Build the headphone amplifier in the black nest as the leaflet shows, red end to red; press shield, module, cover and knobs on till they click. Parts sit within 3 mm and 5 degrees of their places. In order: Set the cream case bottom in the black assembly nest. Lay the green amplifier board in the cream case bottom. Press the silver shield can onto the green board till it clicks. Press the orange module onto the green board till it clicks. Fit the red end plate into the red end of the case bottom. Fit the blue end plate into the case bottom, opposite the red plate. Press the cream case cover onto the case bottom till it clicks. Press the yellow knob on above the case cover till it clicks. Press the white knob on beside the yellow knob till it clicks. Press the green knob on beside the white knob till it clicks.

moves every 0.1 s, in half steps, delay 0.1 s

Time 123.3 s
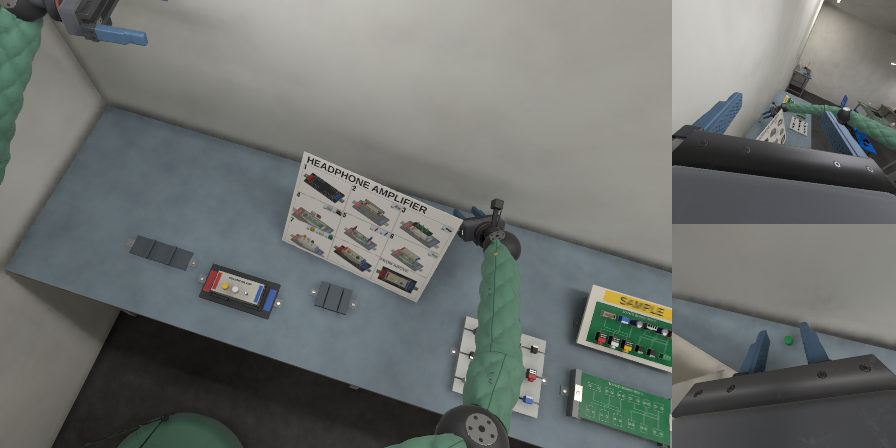C567 R604789386488564576599500515043e560700239 L431642406599507488489486402110e310723347

R496532499
R497516497
R497502497
R497496497
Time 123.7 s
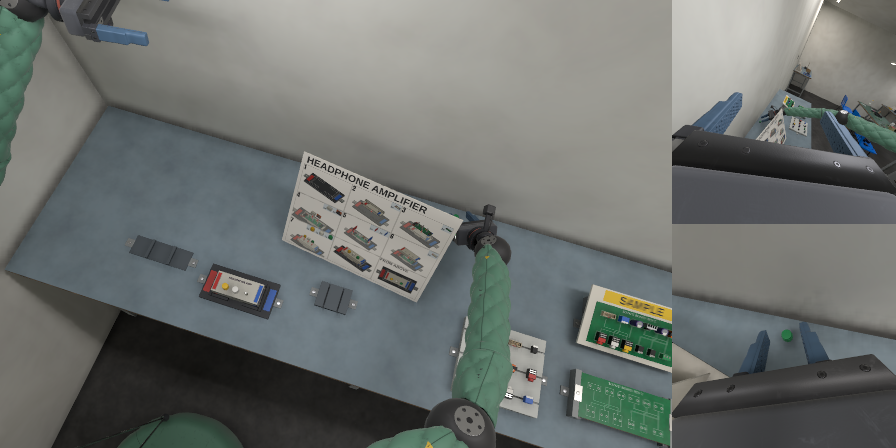C567 R603797387489564576599500514043e557706241 L431642406599507488489486402110e310723347

hold
hold
hold
R497504508
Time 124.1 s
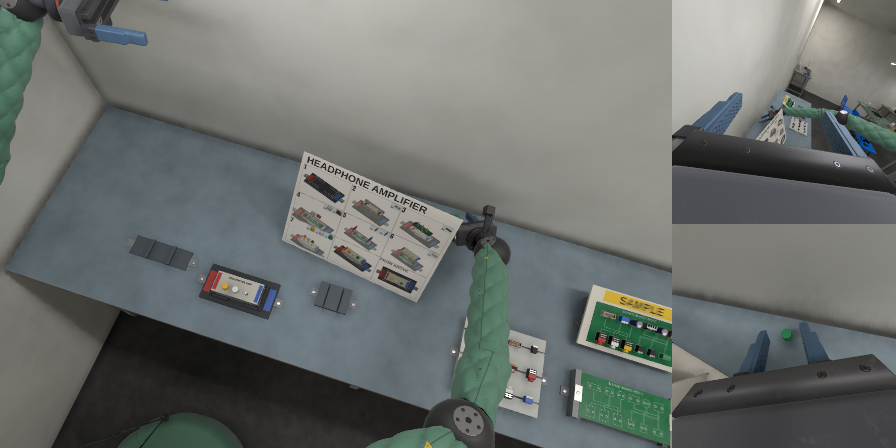C567 R603797386490564576599500514043e557706241 L431642406599507488489486402110e310723347

R495512515
R492518516
R496518511500500500500
R496514505
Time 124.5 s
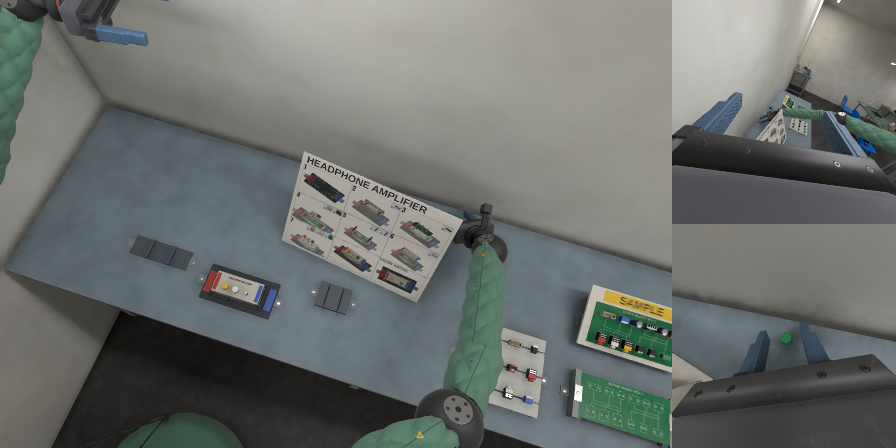C567 R603801389489564576599500514043e554709245 L431642406599507488489486402110e310723347

R496506499
hold
R497494497
R496494499500500500465
